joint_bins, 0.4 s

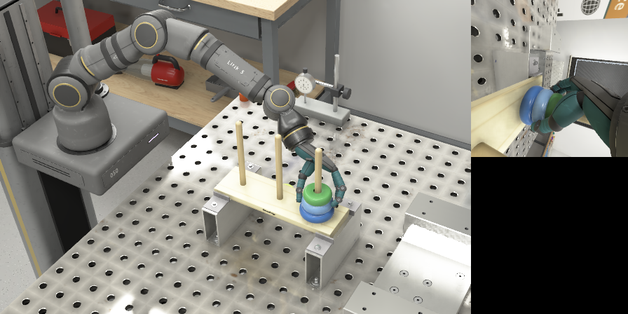R joints -26 51 -25 69 -41 25 17, 696 11 154, 20 -68 -71, 96 28 0, 60, tips 13 3 105, 18 76 105, 3 74 105. Torso joints 586. Base. Camera 1154 -917 1114, -45 63 -63, 84 53 -6

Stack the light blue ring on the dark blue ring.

137 111 142 119 136 146 103 226 128 123 128 128 133 128 128 134 128 128 128 128 128
